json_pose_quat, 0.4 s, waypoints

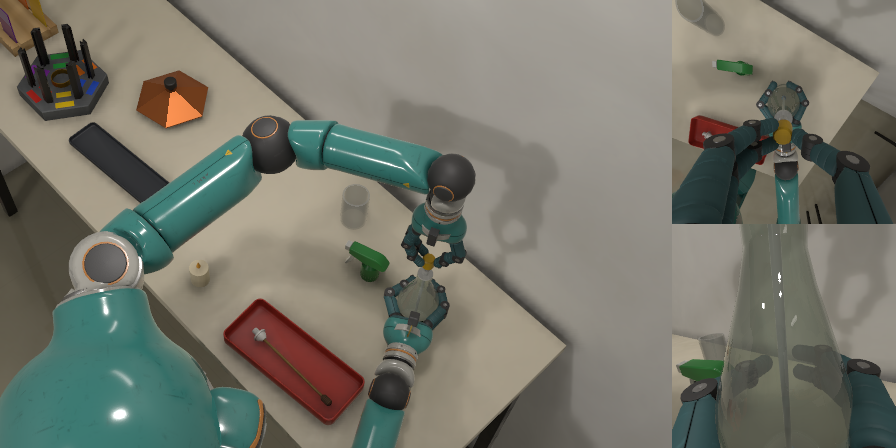R 577 216 98, 60 80 0, 80 -60 -1, 20, tips 0 -21 139, 12 16 138, -12 17 139. L 552 180 262, 0 0 -100, 74 -67 0, 12, tips 0 16 145, 12 -14 146, -12 -13 146. Base. Camera 63 -516 1607, 22 50 -84, 94 -33 5
{"right": {"position": [0.577, 0.216, 0.098], "rotation": [0.318, -0.634, -0.313, -0.632], "gripper": 0.020, "thumb": [0.000, -0.021, 0.139], "index": [0.012, 0.016, 0.138], "middle": [-0.012, 0.017, 0.139]}, "left": {"position": [0.552, 0.180, 0.262], "rotation": [0.001, -0.915, -0.404, 0.000], "gripper": 0.012, "thumb": [0.000, 0.016, 0.145], "index": [0.012, -0.014, 0.146], "middle": [-0.012, -0.013, 0.146]}, "base": [0.000, 0.000, 0.000]}

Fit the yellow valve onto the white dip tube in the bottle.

{"right": {"position": [0.577, 0.216, 0.093], "rotation": [0.318, -0.634, -0.312, -0.632], "gripper": 0.006, "thumb": [0.000, 0.008, 0.124], "index": [0.012, -0.002, 0.130], "middle": [-0.012, -0.001, 0.130]}, "left": {"position": [0.553, 0.180, 0.252], "gripper": 0.000, "thumb": [0.000, 0.003, 0.140], "index": [0.012, -0.004, 0.143], "middle": [-0.012, 0.000, 0.141]}}
